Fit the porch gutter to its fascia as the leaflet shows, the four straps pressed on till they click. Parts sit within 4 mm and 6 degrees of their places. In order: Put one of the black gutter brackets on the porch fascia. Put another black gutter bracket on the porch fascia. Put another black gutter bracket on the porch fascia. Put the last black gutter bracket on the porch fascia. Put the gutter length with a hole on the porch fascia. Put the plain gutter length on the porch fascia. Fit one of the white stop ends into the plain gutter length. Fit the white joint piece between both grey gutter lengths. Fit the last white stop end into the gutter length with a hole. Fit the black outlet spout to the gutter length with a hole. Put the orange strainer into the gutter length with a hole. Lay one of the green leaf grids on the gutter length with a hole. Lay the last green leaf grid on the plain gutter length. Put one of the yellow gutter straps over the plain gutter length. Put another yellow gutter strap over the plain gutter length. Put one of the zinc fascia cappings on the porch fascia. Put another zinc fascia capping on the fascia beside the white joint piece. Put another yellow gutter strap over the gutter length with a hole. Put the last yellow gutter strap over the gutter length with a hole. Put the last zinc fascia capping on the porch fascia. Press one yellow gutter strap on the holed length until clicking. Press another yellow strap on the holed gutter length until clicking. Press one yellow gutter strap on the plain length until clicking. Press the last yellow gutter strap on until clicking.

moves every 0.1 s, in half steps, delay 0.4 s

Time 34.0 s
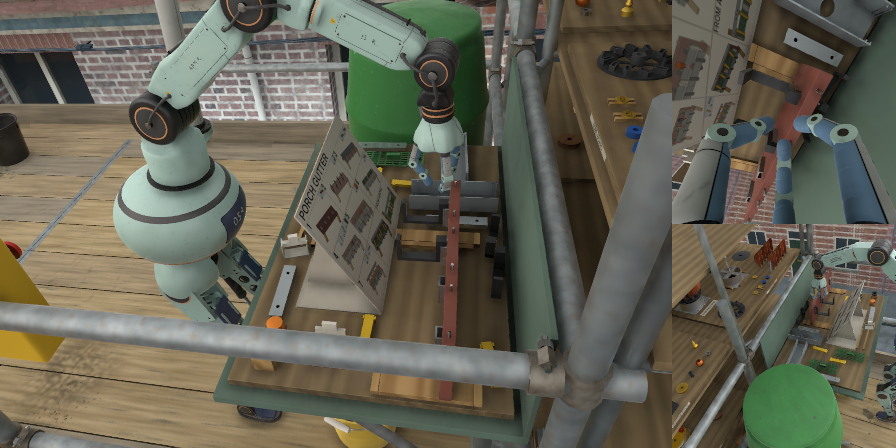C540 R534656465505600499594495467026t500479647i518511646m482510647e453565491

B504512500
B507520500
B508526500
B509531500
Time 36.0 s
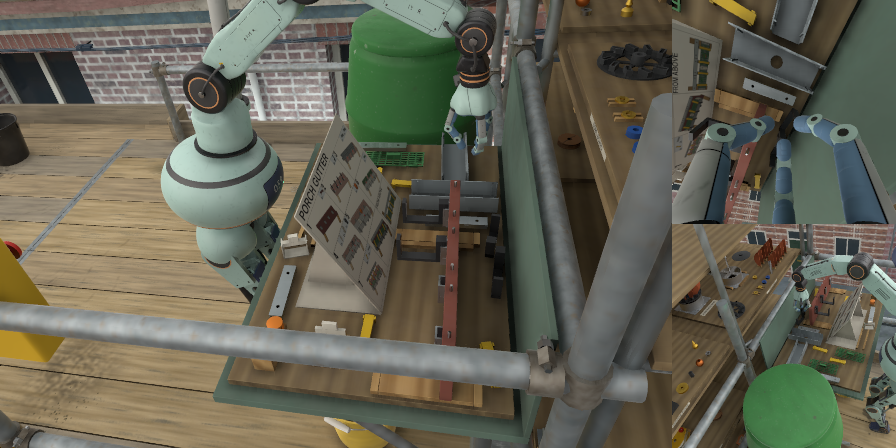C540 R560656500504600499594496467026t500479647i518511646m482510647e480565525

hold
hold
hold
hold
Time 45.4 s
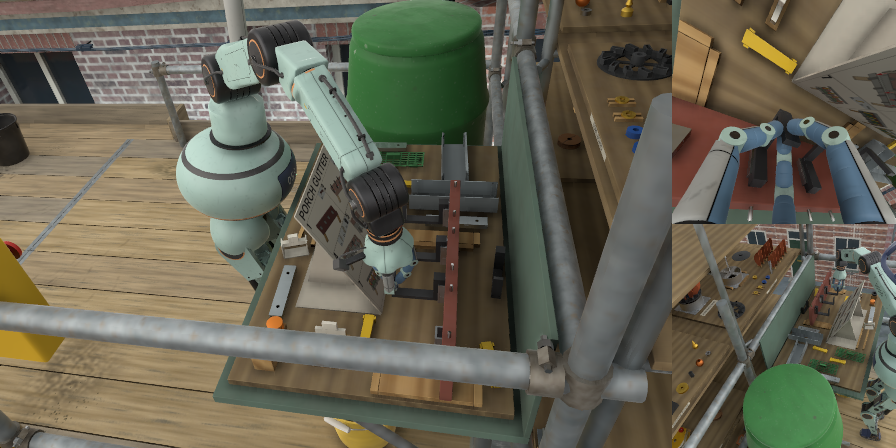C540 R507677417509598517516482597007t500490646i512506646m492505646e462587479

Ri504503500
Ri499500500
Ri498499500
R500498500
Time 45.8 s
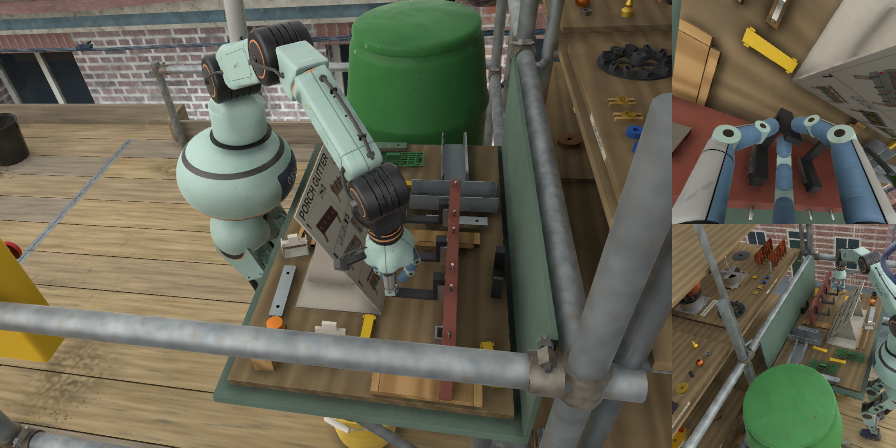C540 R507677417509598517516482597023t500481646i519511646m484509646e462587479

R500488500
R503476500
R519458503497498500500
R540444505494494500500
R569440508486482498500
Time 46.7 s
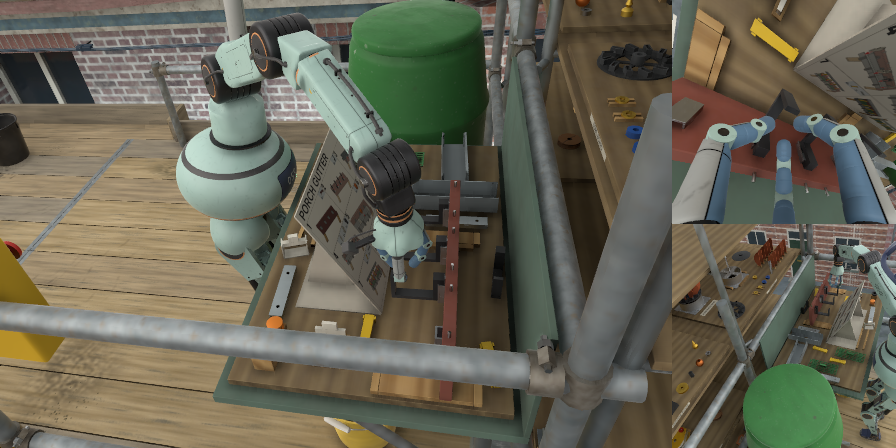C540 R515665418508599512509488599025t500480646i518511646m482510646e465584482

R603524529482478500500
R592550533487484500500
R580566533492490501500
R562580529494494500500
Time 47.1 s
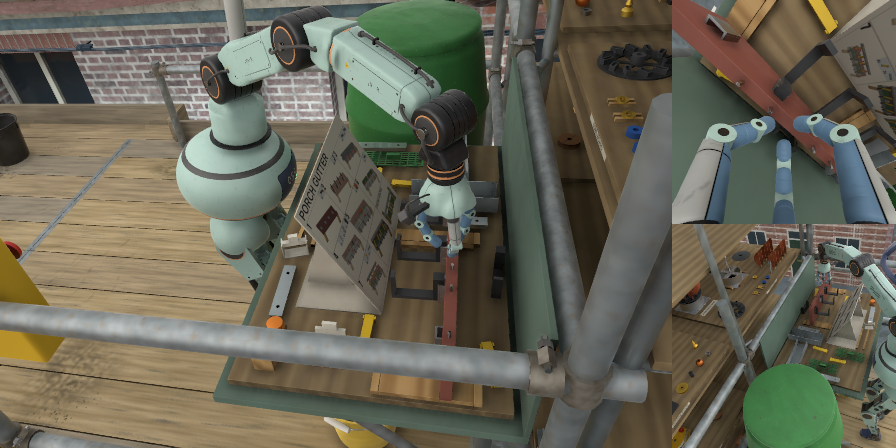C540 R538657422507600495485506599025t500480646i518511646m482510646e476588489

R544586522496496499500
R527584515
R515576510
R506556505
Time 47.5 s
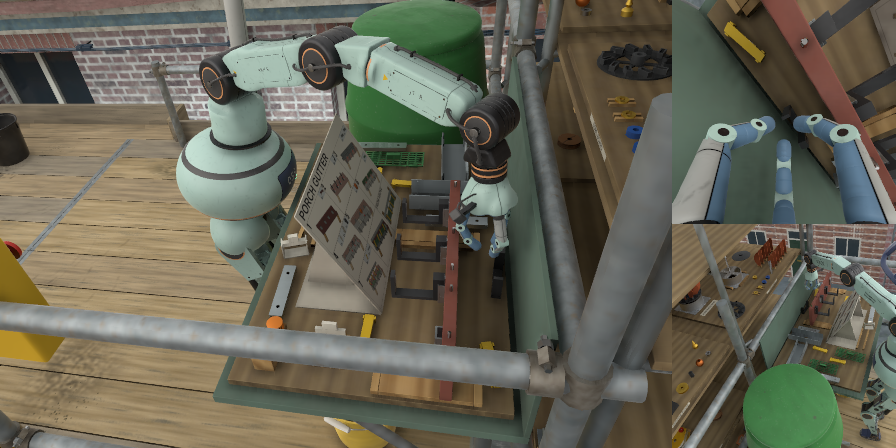C540 R555671428506599488476513596025t500480646i518511646m482510646e486601493

R502536504
R500516503
R500506500500498500500
R500500500
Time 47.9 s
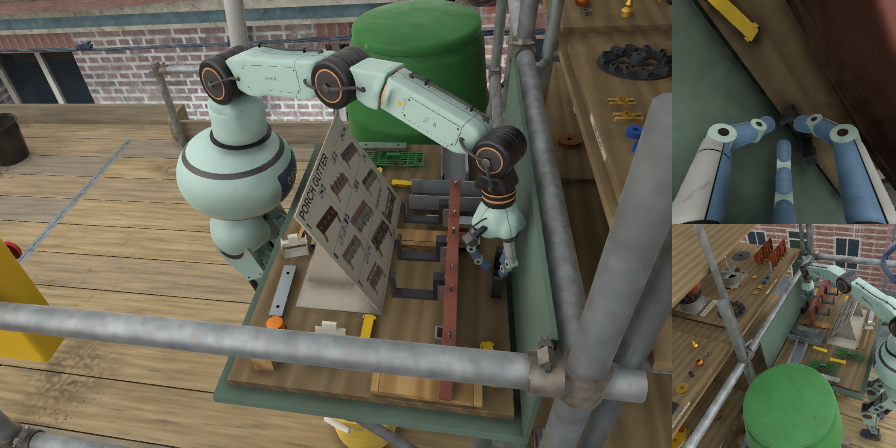C540 R559687431507599488476514596025t500480646i518511646m482510646e489610493

hold
R500500500
R500508503
R499518504
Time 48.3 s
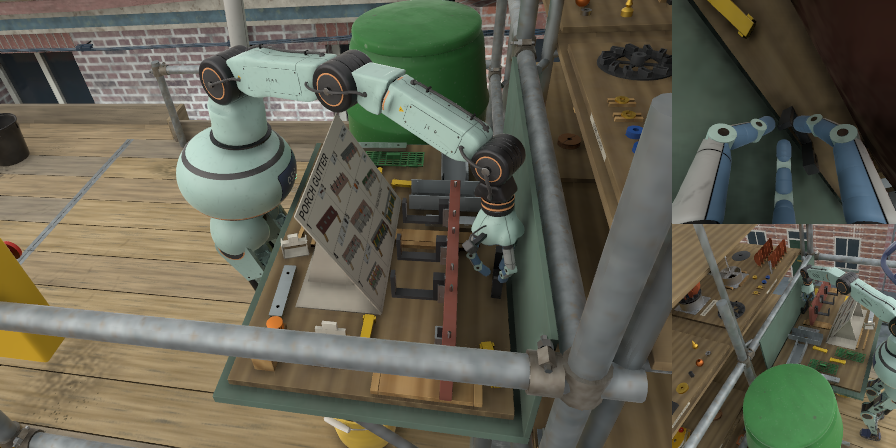C540 R559689431507599488475514596025t500480646i518511646m482510646e489611493

R500530506
R502536504
R502532501
R500524500
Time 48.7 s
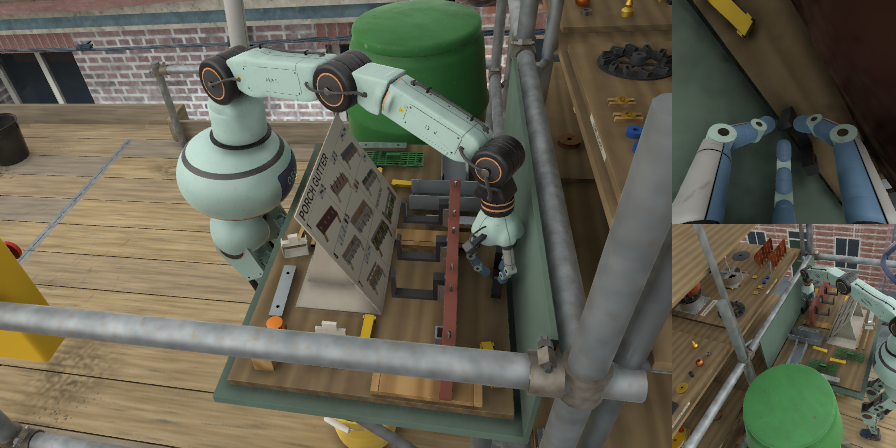C540 R559691431507599488475514596025t500480646i518511646m482510646e490611493

hold
hold
R500500500
hold
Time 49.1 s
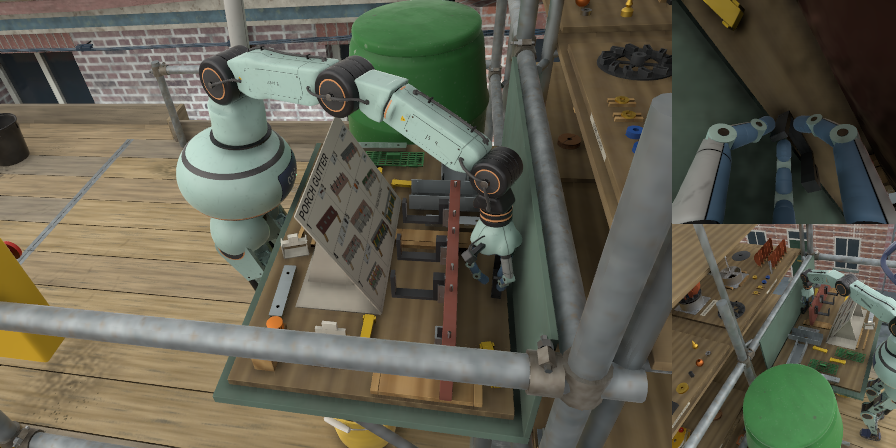C540 R560698432507599488475514596025t500480646i518511646m482510646e490614493

Rt500505500i496498500m504498500
hold
Rt500505500i496497500
Rt500505500i496497500m504498500
Rt500505500i496497500m504498500
Rt500505500i496498500m504498500
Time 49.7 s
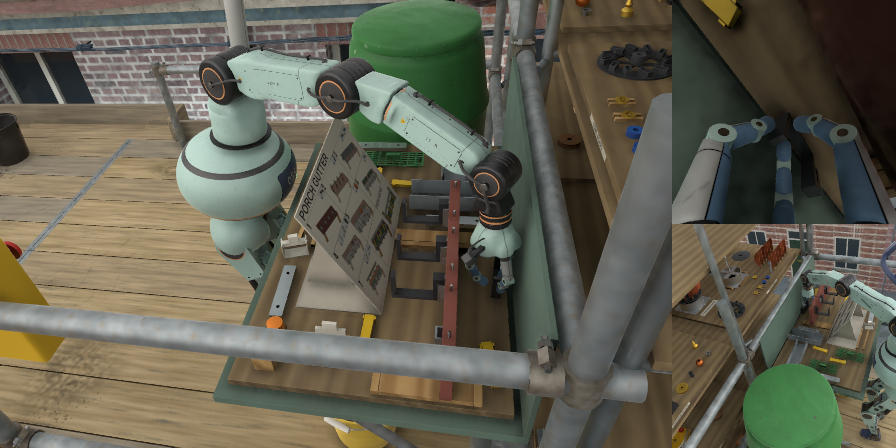C540 R560698432507599488475514596022t500482647i517510647m483509646e490615493

Rt500505500i496498500m504498500
Rt500502499i498499499m502499499
Rt500505497i492496496m507496496
Rt500509494i487493492m512492492
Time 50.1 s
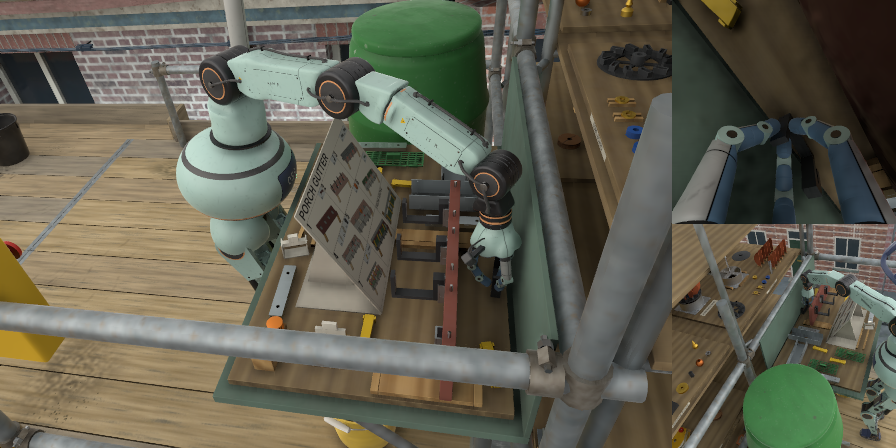C540 R560698432507599488475514596011t500488647i512507647m488507646e490615493

R500498500t500511494i486492491m514491491
R500488500
R500474500m514492491
R500450500
R498428499t500511494i487493492m515491491
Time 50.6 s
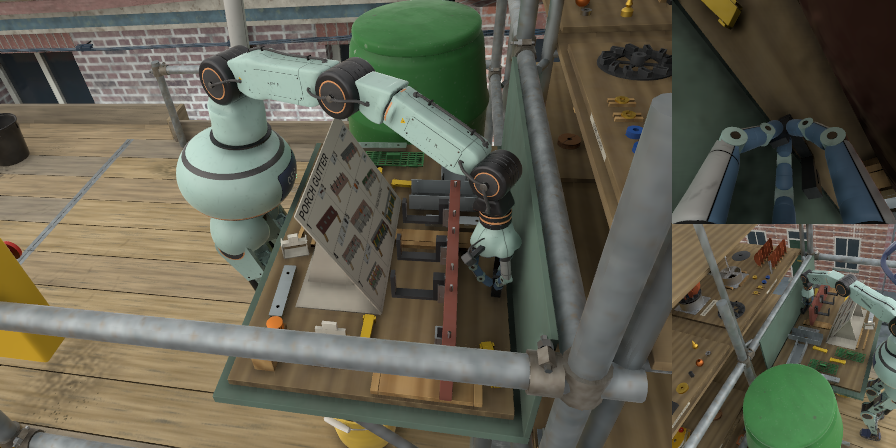C540 R560698432507599488475514596006t500490646i510506646m490506646e490614493

R496408499500504500500
R489396501500512500500
R474396507503530500500
R457400508504548498500
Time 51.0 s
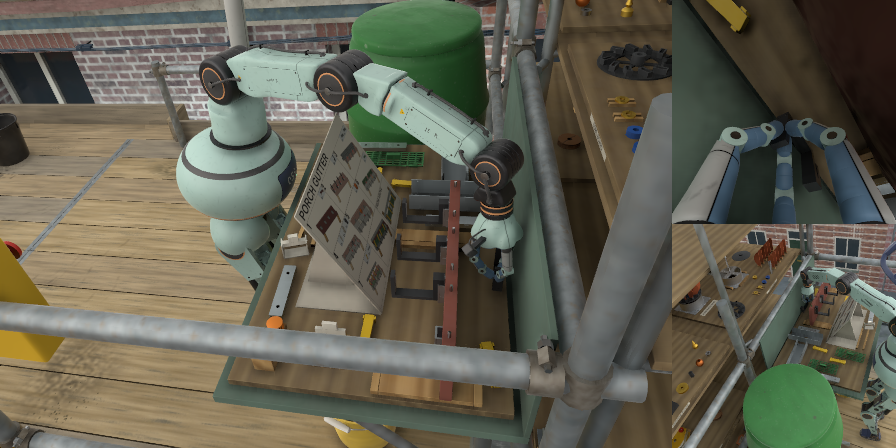C540 R560688432508599487475514596005t500491646i509505645m490507646e489608494

R448410509504558498500
R443416509504564498500
R443420509504566498500
R443420509504564498500m514489490
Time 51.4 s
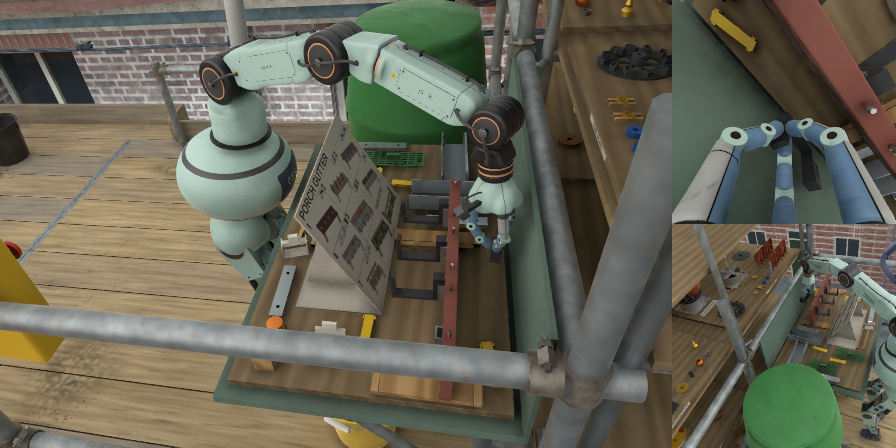C540 R554666433506599487496513599005t500491646i509505645m490507646e485591496

R443422509504564498500
R444430511503564500500
R454464508503554500500
R465498507502540501500
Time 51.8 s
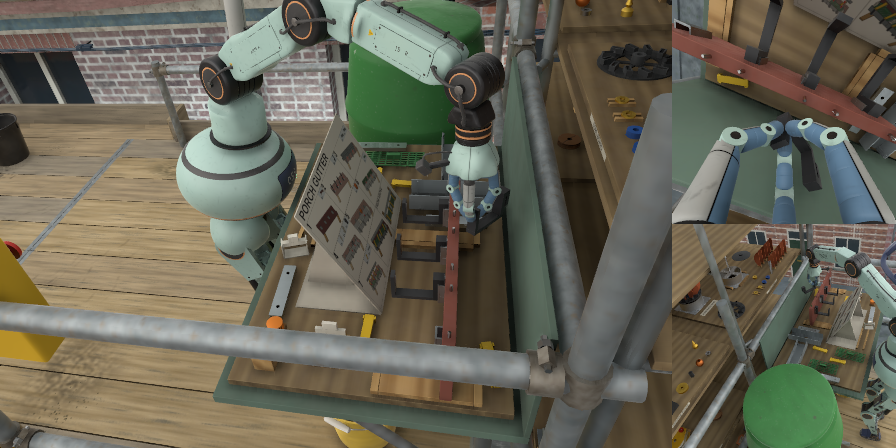C540 R541648435502599488543510590005t500491646i509505645m490507646e477575501

R481518505500522500500
R493522502500508500500
R498516499
hold
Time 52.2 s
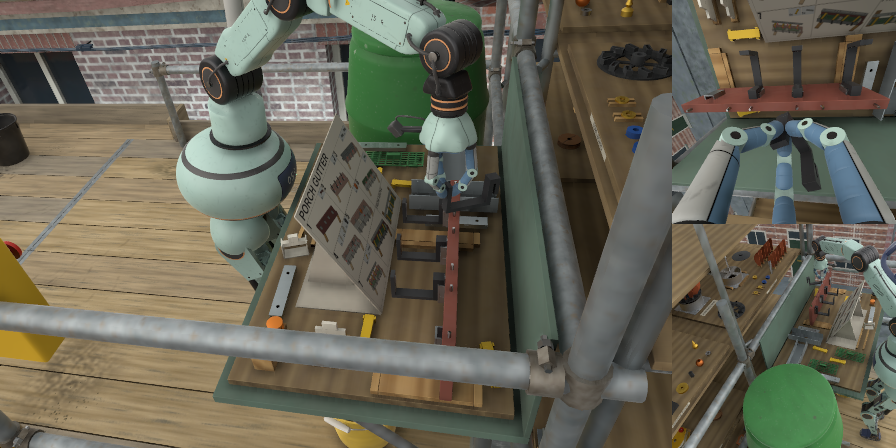C540 R531640437499599489575508566005t500491646i509505645m490506646e471566504

hold
hold
hold
B496495500
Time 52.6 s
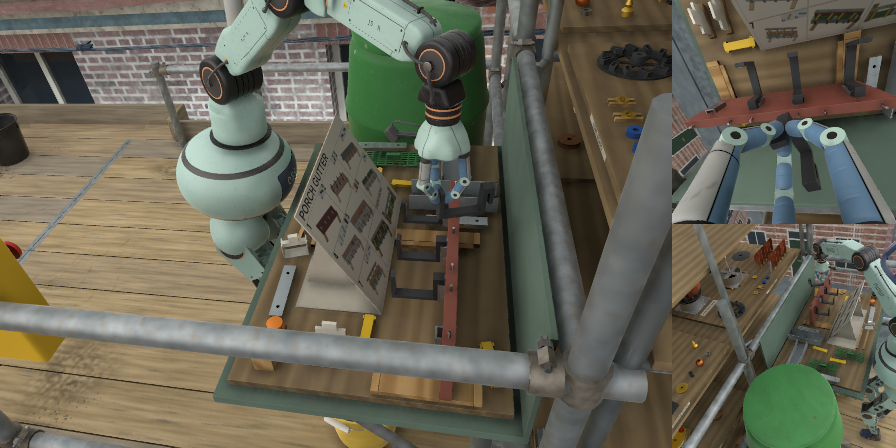C540 R530643437498599489577508563005t500491646i509505645m490506646e471566504

B491488500
B485480500
B480474500
B476470500
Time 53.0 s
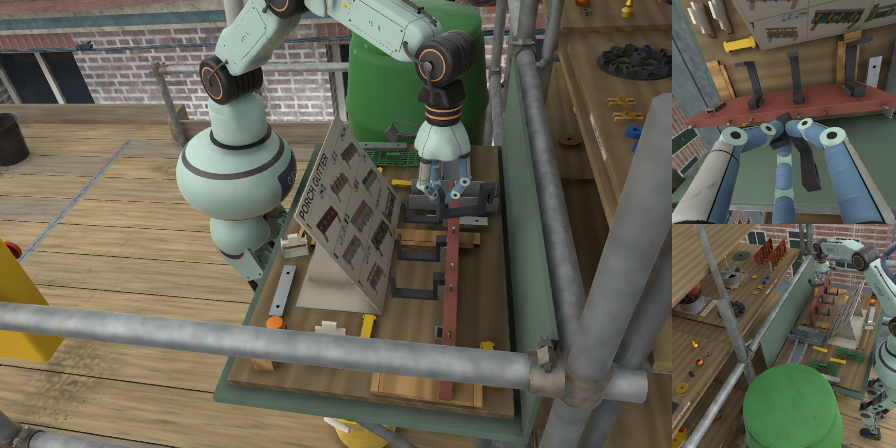C540 R530643437498599489577508563005t500491646i509505645m490506646e470566503

B476470500
B478471500
R502500501 B481475500
B486482500
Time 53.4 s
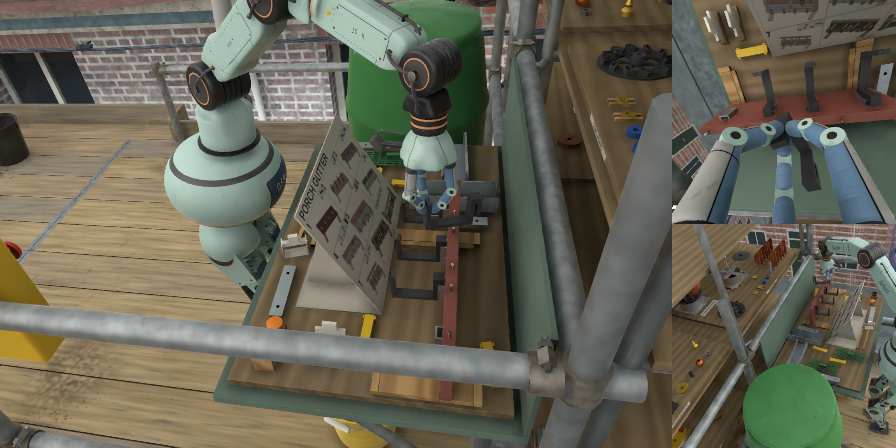C540 R520643428498599489577508563005t500491646i509505645m490506646e460566494

B492490500
B497496500
Rm514488490 B498494500
B496486500
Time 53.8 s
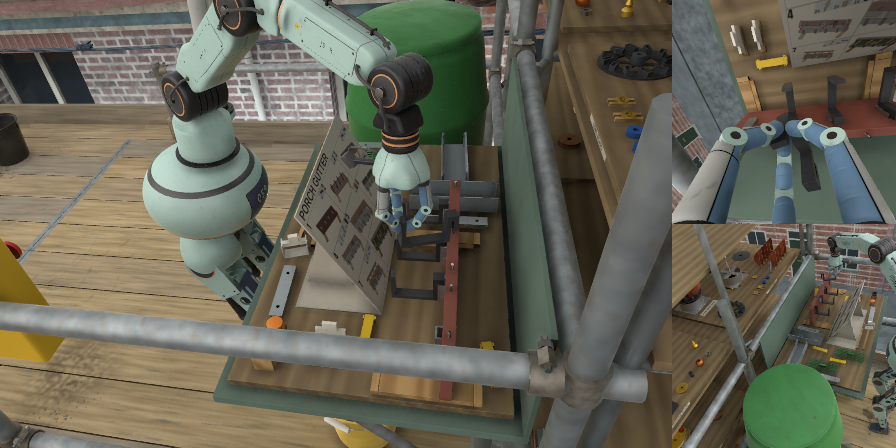C540 R509643418498599490577508563005t500491646i509505645m490506646e450566485

B493477500
B490472500
B489469500
B490470500
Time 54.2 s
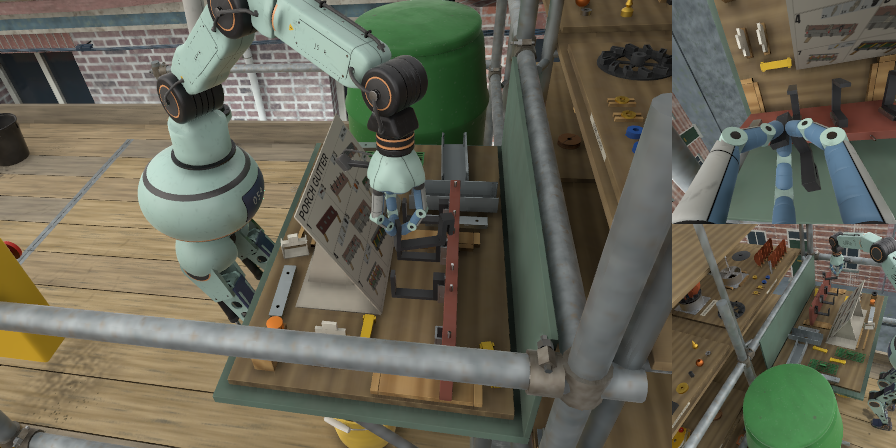C540 R508643416498599489577508563005t500491646i509505645m490506646e448566482

Rt499511494i488494493 B491473500
B493478500
B495485500
hold
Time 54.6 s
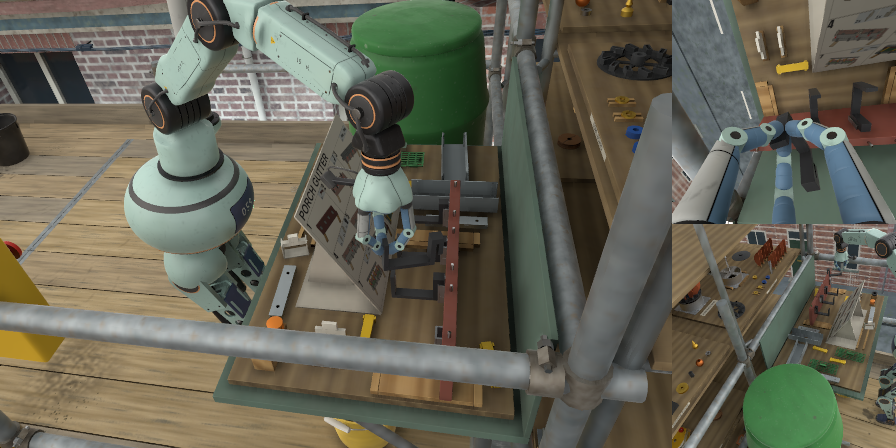C540 R501643404498599489577508563005t500491646i509505645m490506646e441566470

hold
hold
hold
hold
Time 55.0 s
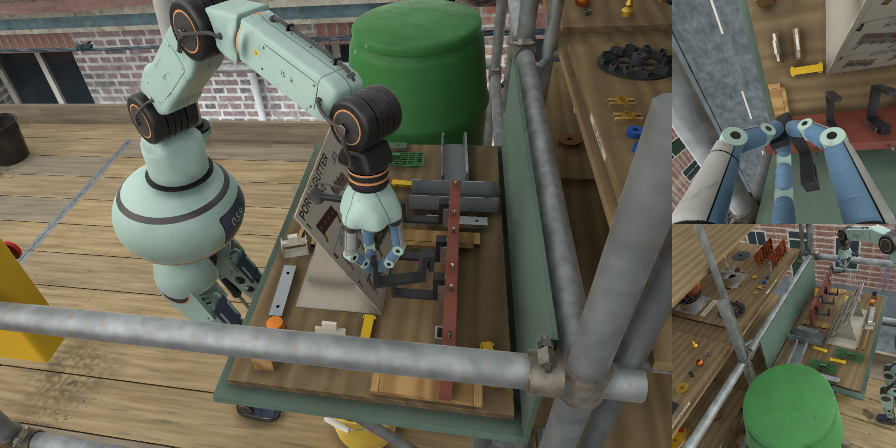C540 R497643397498599490577508563005t500491646i509505645m490506646e438566464

hold
hold
hold
R501492498500502500500
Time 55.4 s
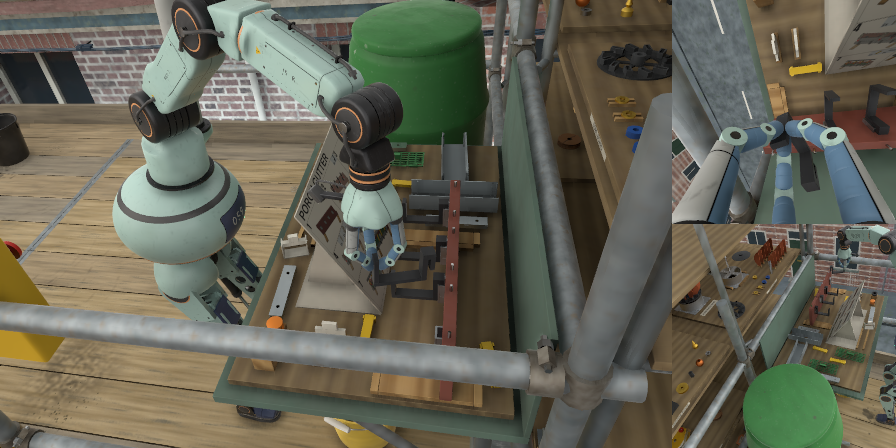C540 R498643398498599490577508563005t500491646i509505645m490506646e438566464

R501490496500504500500
R504514493500514500500
R507544488500524500500
R510570482498532499500t499511494i489494494m515488489
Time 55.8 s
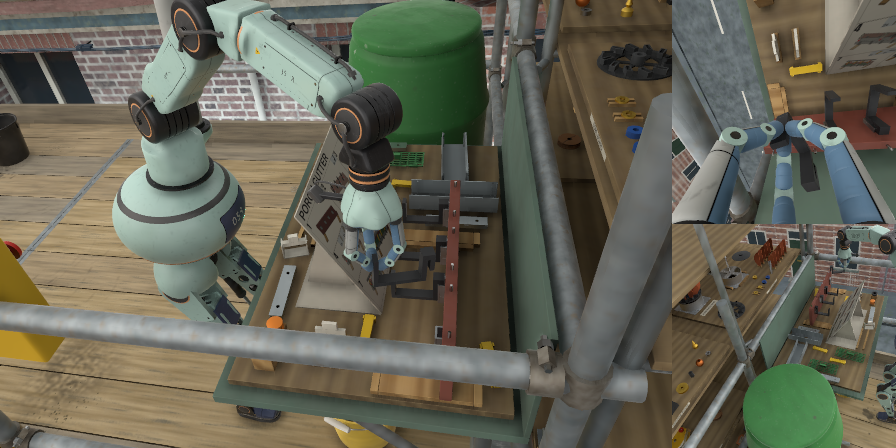C540 R498642398498599489577508563005t500491646i509505645m490506646e438566464

R511584478498534499500
R510578482498530499500
R506564487498522499500
R502544494500512500500
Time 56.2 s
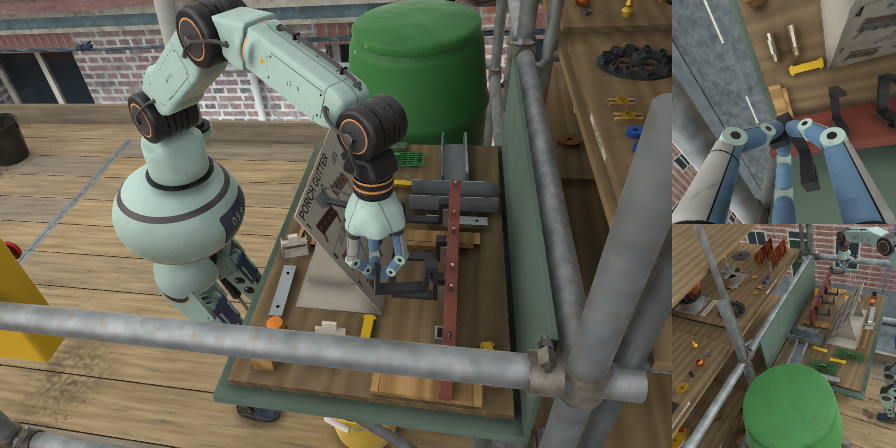C540 R499650395497599490587508549005t500491646i509505645m490506646e441571461

R500526500501504498500
R500512500
R500504500498500499500
hold
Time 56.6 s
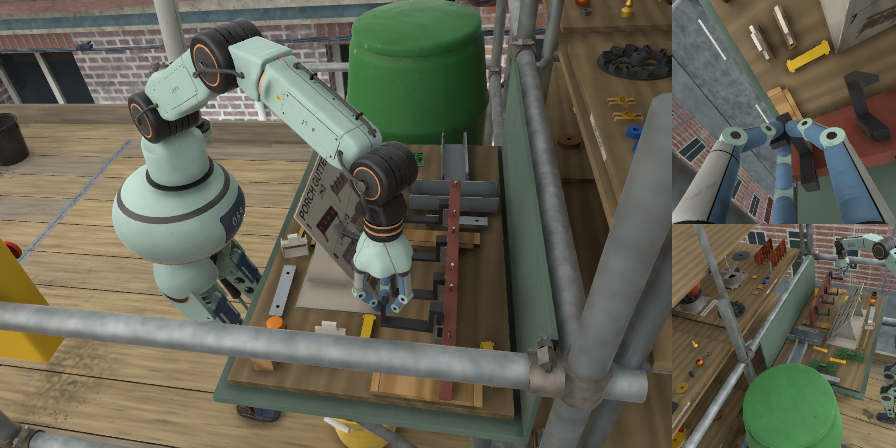C540 R500665392495599490594508534005t500491646i509505646m490506646e444579457

hold
R500506497501498498500
R500514494504496495500
R501518496
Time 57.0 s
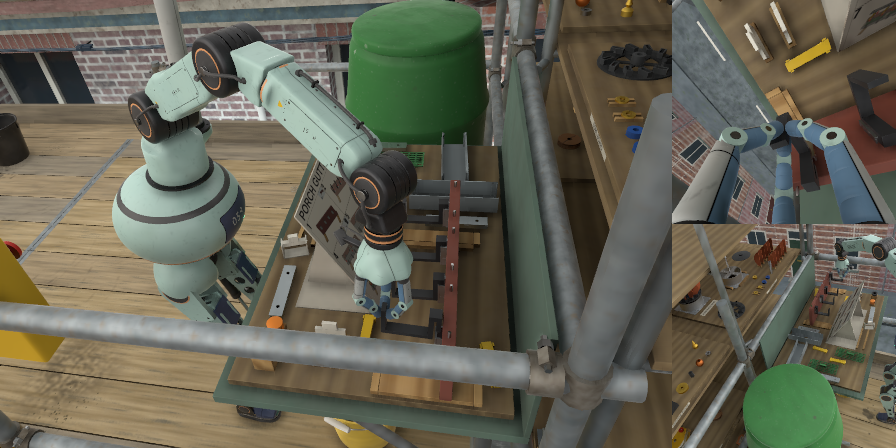C540 R500666392496599490594507534005t500491646i509505646m490506646e445579457

R503520497
R503526500
R502530501
R502530501
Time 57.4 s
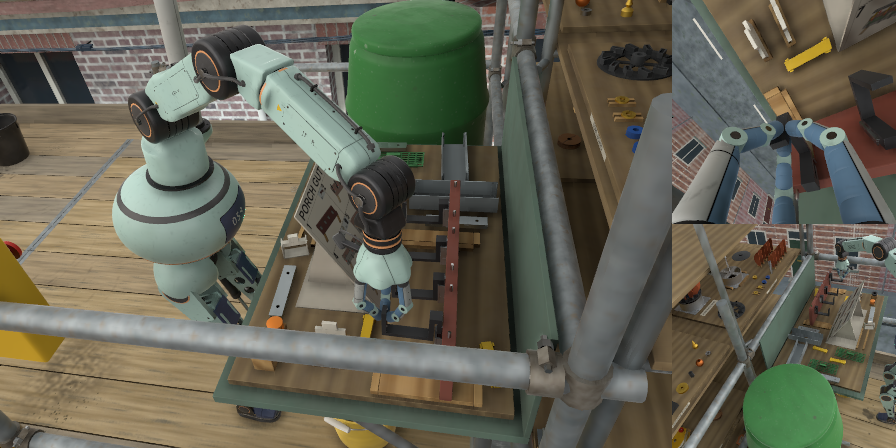C540 R500669391498600492593505535005t500491646i509505646m490506646e444580456

R500524500
R500512500
Rt499511494i490494495m515488489
Rt499511494
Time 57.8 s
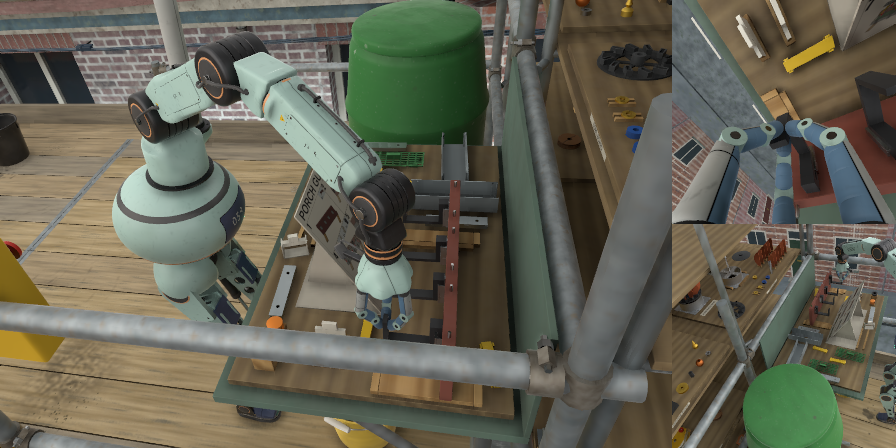C540 R501675391498600492593505535005t500490646i509505645m490506645e445583455

Rt499511494i490494494
Rt499509496i492496496m512490492
Rt500503499i497499499m504497498
Rt500499500i501501500m499501500
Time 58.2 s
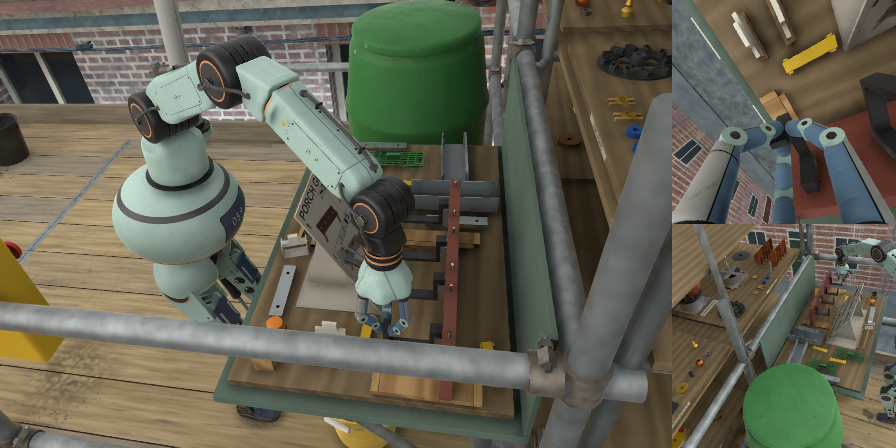C540 R501676391498600492593505535005t500490646i509505646m490506646e446584454

Rt500497500i503502500m497502500
Rt500495499i504503499m496502499
Rt500482500i515509500m485509500
Rt500471500i524514501m476514501
Rt500464501i531518501m469518501
Rt500469500i529517500m473516500
hold
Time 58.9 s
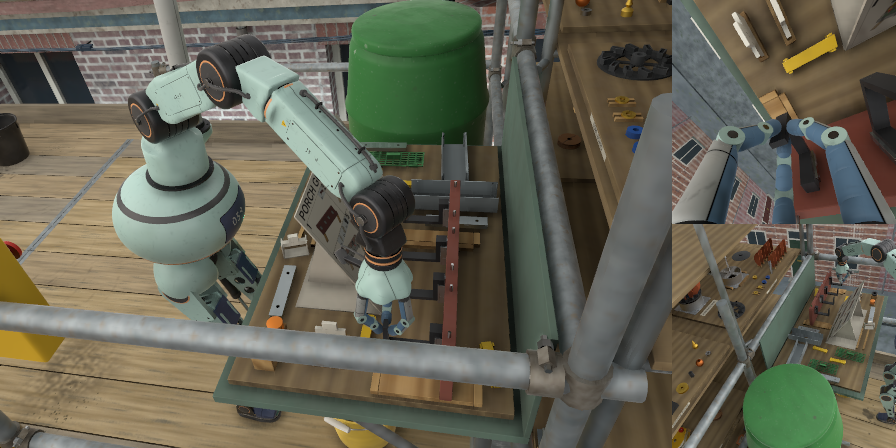C540 R501676391498600492593505535014t500485646i512507646m486508645e446584454

hold
Rm496502500
hold
hold
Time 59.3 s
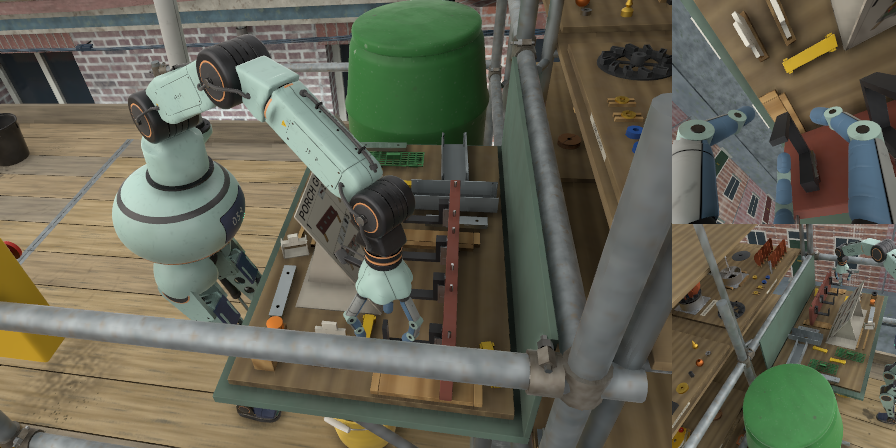C540 R501676391498600492593505535089t500446647i544526647m455526647e446584454

R500498500
R500488500
R502472501
R505450512
R512436529
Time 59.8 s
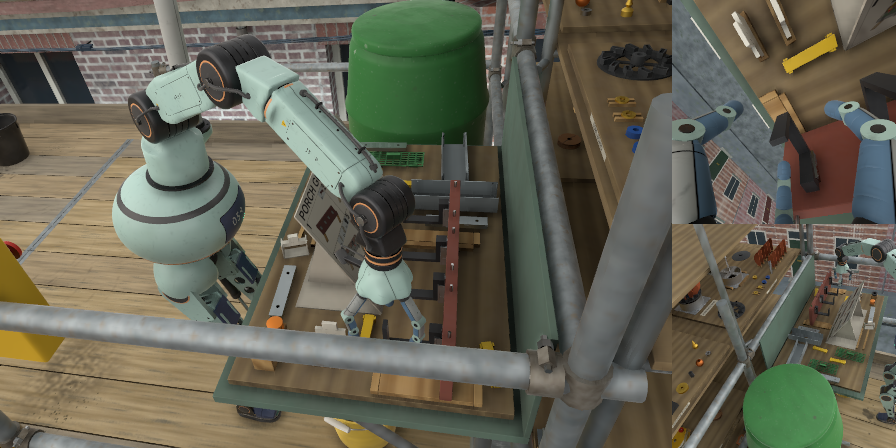C540 R501676391498600492593505535102t500441647i551530646m449530647e446584454

R527442562
R539456593503502500500
R546464607
R546466607503500500500
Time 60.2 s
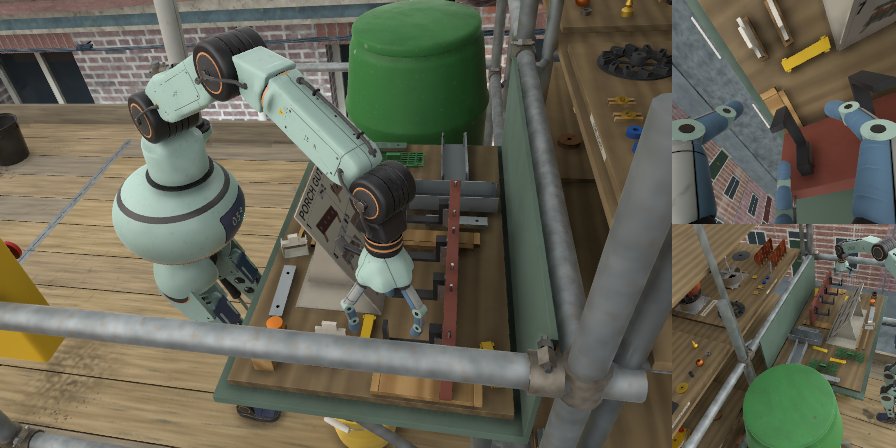C540 R502667394498600491593505535102t500441647i551530646m449530647e445578457

R546466607503500500500
R545468608
R545472611503500500500
R546478610506502500500
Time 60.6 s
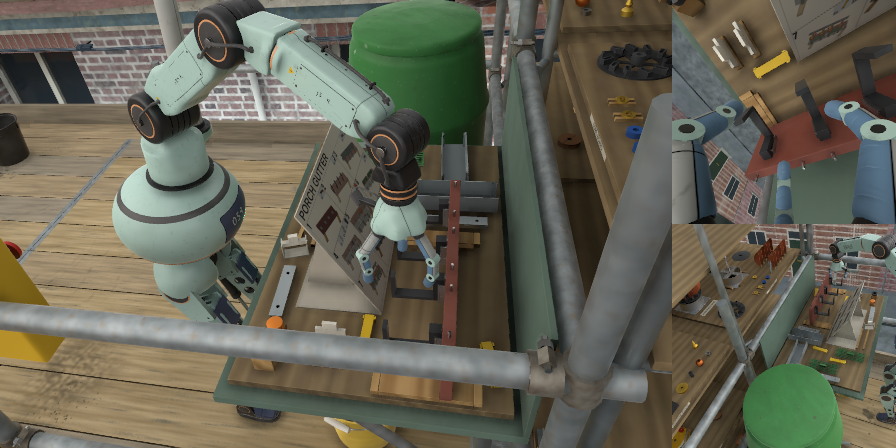C540 R511658416499600492594504535102t500441647i551530646m449530647e446569470

R546486610
R548490611
R547496612503500500500
R548504611504500498500
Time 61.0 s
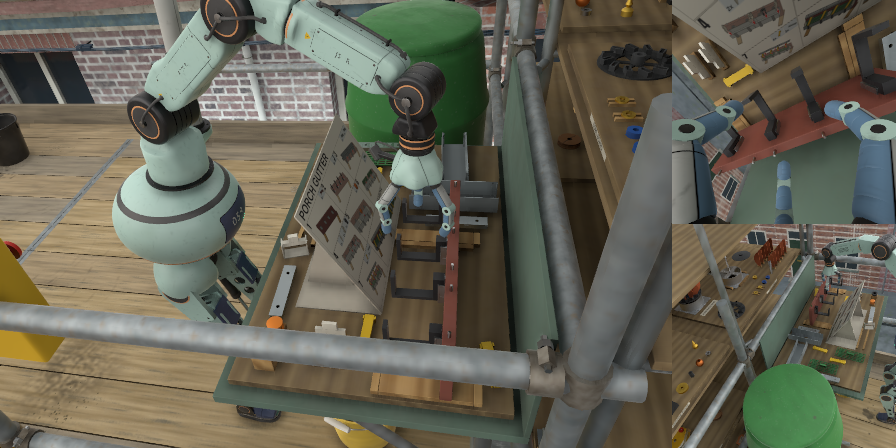C540 R521652440499600494594503534102t500441647i551530646m449530647e448565481

R548512611504500498500
R548516611
R546520610503500500500
R546522610504502498500
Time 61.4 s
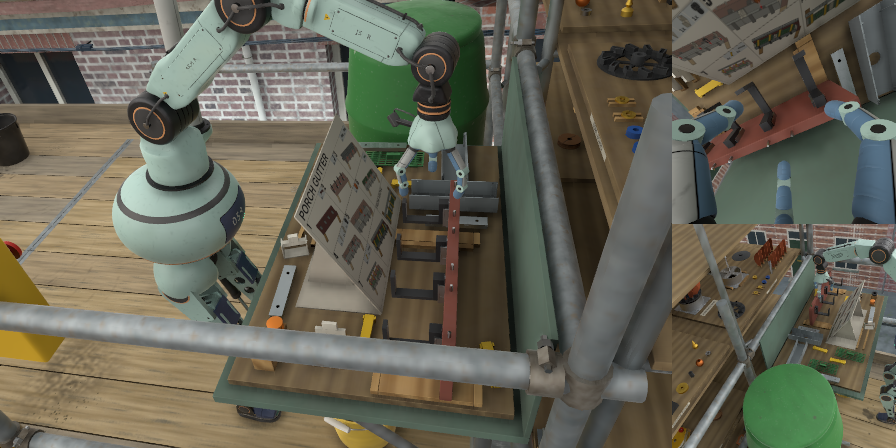C540 R532651464499600496594502534102t500441647i551530646m449530647e453565491

R543528607504502498500
R540536599
R532558577503500500500
R522578552
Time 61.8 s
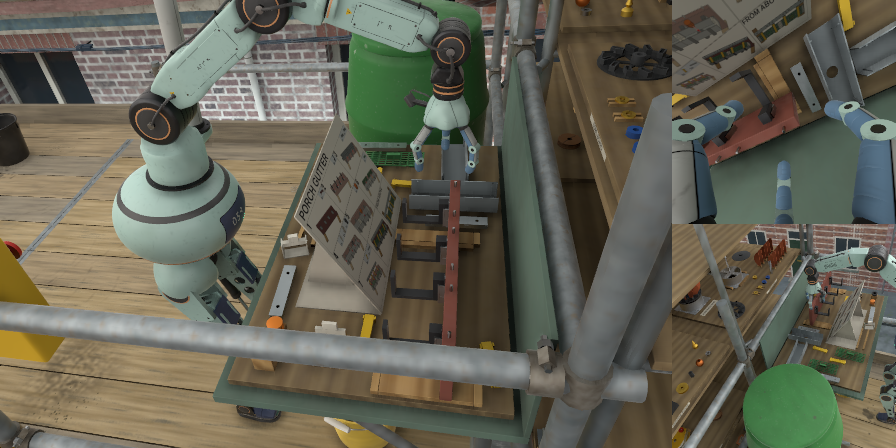C540 R542655488499600498594501533102t500441647i551530646m449530647e459571501

R511586525
R502588507
R500588500
R498582499
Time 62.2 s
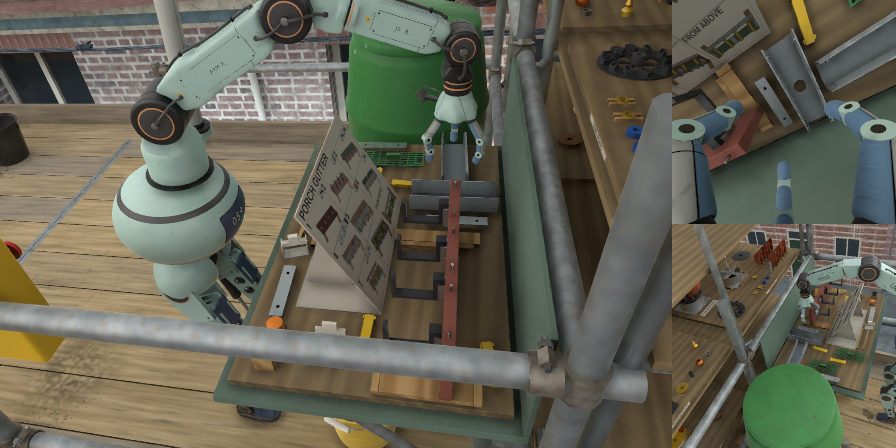C540 R549667505499600500594501533102t500441647i551530646m449530647e466580508

R498562499
R500540500
R500518500
hold
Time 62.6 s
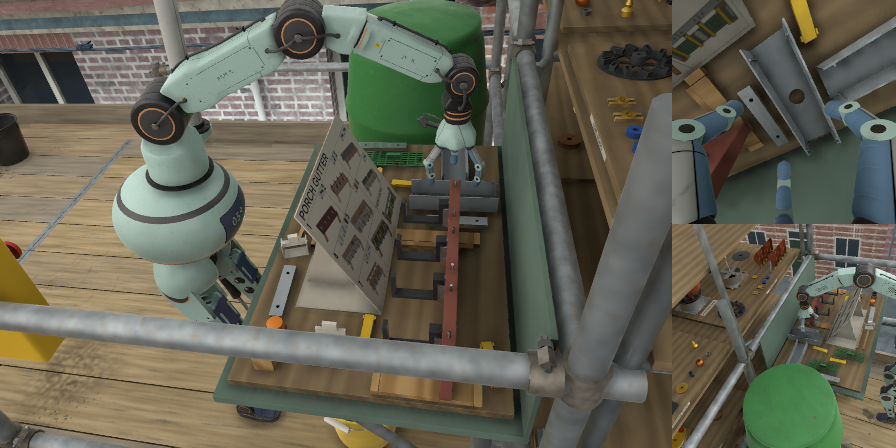C540 R549686506499600500594501533102t500441647i551530646m449530647e471589508

hold
hold
Rt500514500i505503500m508495500
Ri504502500
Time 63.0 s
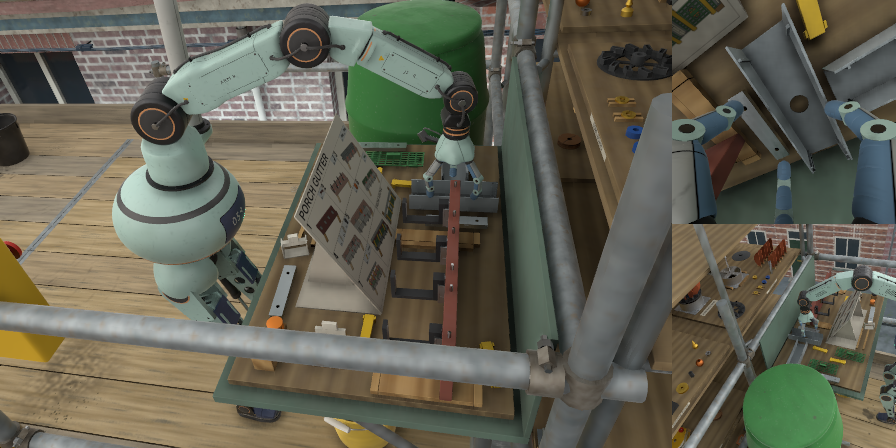C540 R549691506500600500594500533102t500441647i551530646m449530647e472591508

Rt500513500i504502500m509495500
Rt500507500i503502500m508495500
Ri503502500m507496500
Ri503501500m506497500
Rt500501500i503501500
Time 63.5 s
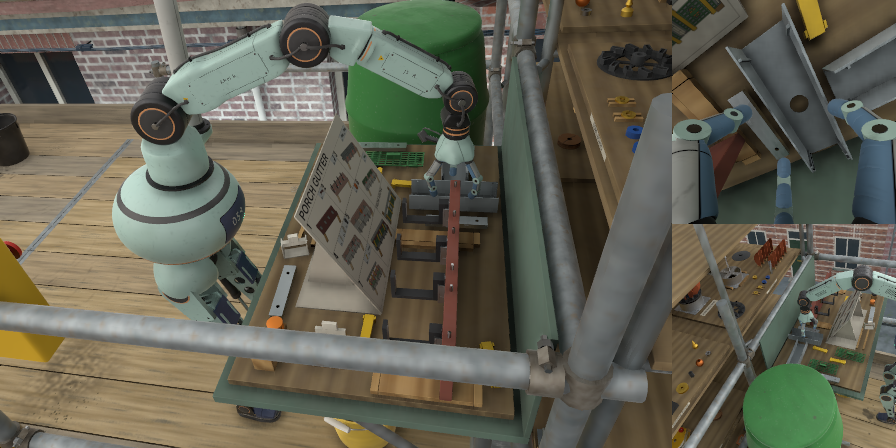C540 R549691506500600500594500533090t500454647i554532646m456525647e472591508

Rm502499500
Ri502501500
Ri502501500
Ri502501500
